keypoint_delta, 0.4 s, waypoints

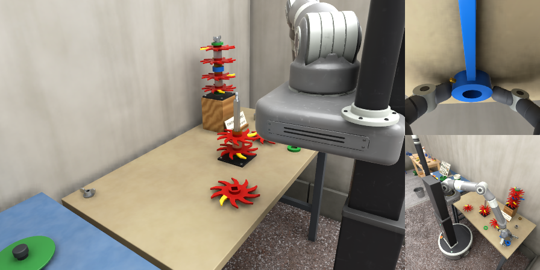R 510 587 1415, 30 86 40, -74 -5 67, 53, tips 0 -40 162, 30 121 160, 0 36 161, -30 121 160. Base. Camera 601, -2 41 91, 100 6 0

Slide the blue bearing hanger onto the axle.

R499501500487498511514500487t500518497i500491507m500475491r500491507 B500500500
